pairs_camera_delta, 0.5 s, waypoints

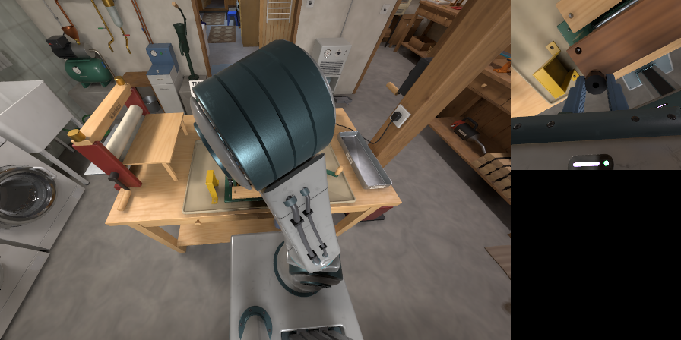R -90 -14 654, 0 59 81, 93 30 -22, 27. Base. Camera 740, 0 -59 -81

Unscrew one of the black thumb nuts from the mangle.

position x=+1 y=-1 z=-1 rotation rx=+0.0 ry=+12.1 rz=+16.9 grip=+10 | base forward=+0 left=+0 turn_left=+0.0
